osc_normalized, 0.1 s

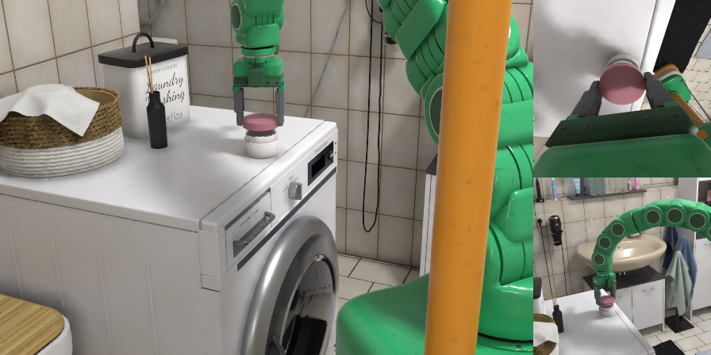R 747 77 77, -1 0 -100, -47 -88 0, 74. Camera -546 517 501, 87 -30 -38, -34 -94 -3

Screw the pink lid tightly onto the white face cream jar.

[0.002, 0.000, -0.030, 0.000, 0.000, 0.000, -0.36]
